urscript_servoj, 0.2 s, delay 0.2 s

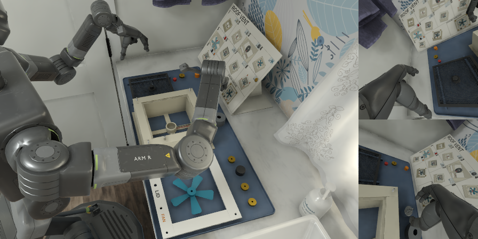R joints 73 22 -65 69 63 -64 8, 628 -76 95, 0 0 -100, 83 56 0, 47, tips 15 16 124, 24 78 125, 6 77 125, -10 40 66, -21 39 59. L joints 41 29 -11 111 31 -106 20, 504 272 148, 0 0 -100, -100 0 0, 96, tips 15 12 123, 24 -105 124, 6 -106 125, -10 -40 66, -22 -39 60. Torso joints 347. Base. Camera 38 -630 822, 42 53 -74, 80 -61 2
servoj([1.2736, 0.3870, -1.1264, 1.2065, 1.0997, -1.1171, 0.1388]) # right
rq_move(130) # right
set_thumb([0.015, 0.016, 0.124]) # right
set_index([0.024, 0.078, 0.125]) # right
set_middle([0.006, 0.077, 0.125]) # right
set_ring([-0.010, 0.040, 0.066]) # right
set_little([-0.021, 0.039, 0.059]) # right
servoj([0.7161, 0.5087, -0.1961, 1.9387, 0.5341, -1.8570, 0.3554]) # left
rq_move(0) # left
set_thumb([0.015, 0.012, 0.123]) # left
set_index([0.024, -0.105, 0.124]) # left
set_middle([0.006, -0.106, 0.125]) # left
set_ring([-0.010, -0.040, 0.066]) # left
set_little([-0.022, -0.039, 0.060]) # left
set_torso([0.347])
set_base([0.000, 0.000, 0.0000])

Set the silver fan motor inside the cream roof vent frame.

servoj([1.2615, 0.3853, -1.1282, 1.2013, 1.0932, -1.1044, 0.1356]) # right
set_thumb([0.015, 0.015, 0.124]) # right
set_index([0.024, 0.078, 0.126]) # right
set_middle([0.006, 0.078, 0.125]) # right
set_ring([-0.011, 0.040, 0.066]) # right
set_ring([-0.010, -0.040, 0.067]) # left
set_little([-0.021, -0.039, 0.060]) # left
set_base([0.000, 0.000, -0.0002])
